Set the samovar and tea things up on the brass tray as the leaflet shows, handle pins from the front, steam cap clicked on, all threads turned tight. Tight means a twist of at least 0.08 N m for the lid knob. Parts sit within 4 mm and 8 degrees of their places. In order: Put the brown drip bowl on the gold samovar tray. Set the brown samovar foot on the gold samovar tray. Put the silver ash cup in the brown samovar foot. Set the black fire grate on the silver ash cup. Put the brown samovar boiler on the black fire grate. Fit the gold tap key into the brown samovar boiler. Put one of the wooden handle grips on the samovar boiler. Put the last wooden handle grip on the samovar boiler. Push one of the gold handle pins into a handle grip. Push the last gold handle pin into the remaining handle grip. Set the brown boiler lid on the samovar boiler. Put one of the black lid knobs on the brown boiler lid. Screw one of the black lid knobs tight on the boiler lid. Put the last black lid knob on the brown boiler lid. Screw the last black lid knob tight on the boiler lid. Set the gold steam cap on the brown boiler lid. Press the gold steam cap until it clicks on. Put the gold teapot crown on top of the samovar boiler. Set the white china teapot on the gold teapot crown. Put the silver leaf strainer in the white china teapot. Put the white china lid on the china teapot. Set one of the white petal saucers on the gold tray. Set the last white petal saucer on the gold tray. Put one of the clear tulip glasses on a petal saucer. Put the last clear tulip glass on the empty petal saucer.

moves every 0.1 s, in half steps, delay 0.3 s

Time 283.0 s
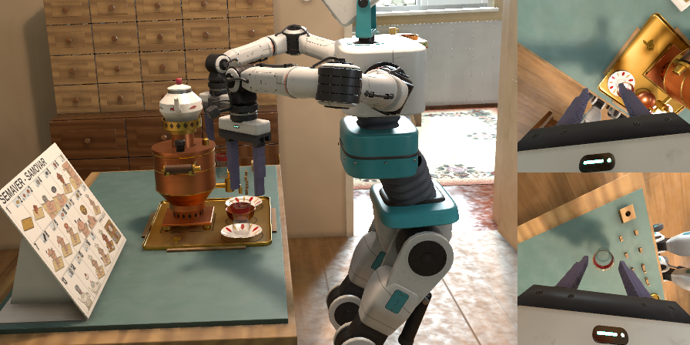C516 R464643806500600500586500450074e526564847 L486631657500600500430500571072e534560599

R500506500
hold
R500500500501502501494
hold
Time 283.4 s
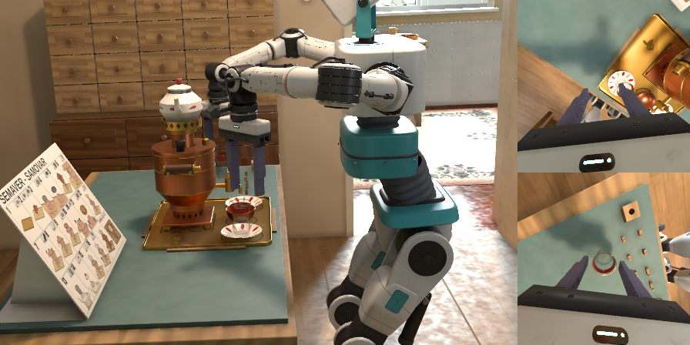C516 R464649806500600500586500450074e525566847 L486631657500600500430500571072e534560599

R500500500500500500500
hold
R500500500500500500494
hold
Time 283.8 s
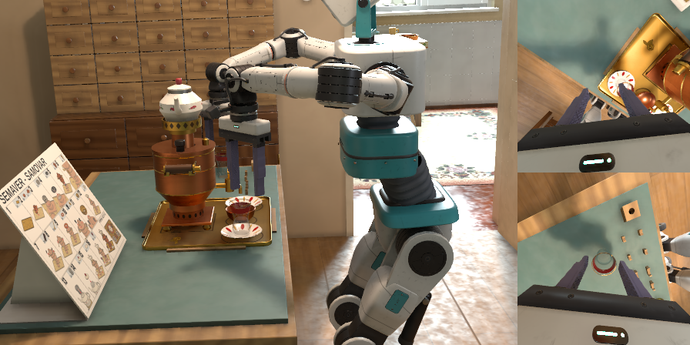C516 R464649806499600500586501449074e525566847 L486631657500600500430500571072e534560599

R500500500500500500494
hold
R500500500500500500494
hold
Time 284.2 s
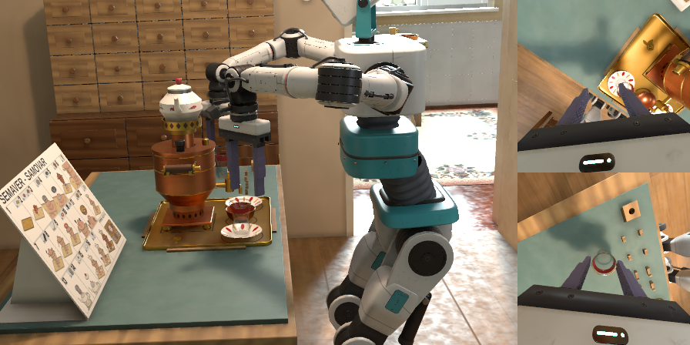C516 R464649806500600500586501449063e525566847 L486631657500600500430500571072e534560599

R500500500500500500494
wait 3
R500490500
R501480499
R503478489
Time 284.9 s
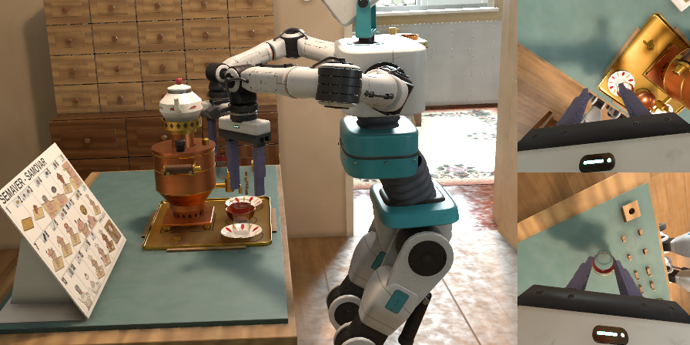C516 R464649806500600500586501449052e525566847 L486631657500600500430500571072e534560599

R506480476
R506482465
R509484459
R514484453e487484485
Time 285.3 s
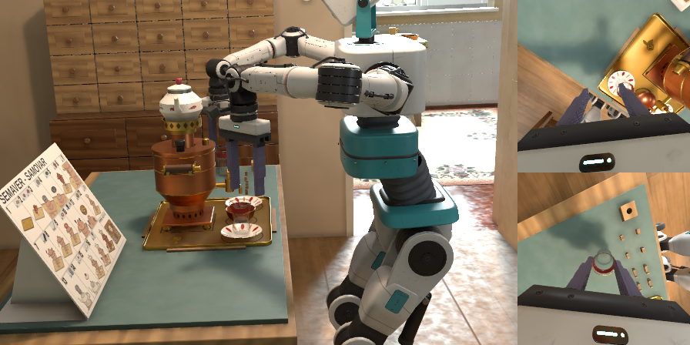C516 R464645804500600500586500449052e525565847 L486631657500600500430500571072e534560599

R514486447e484482482
R515486441
R516488440
R517490441
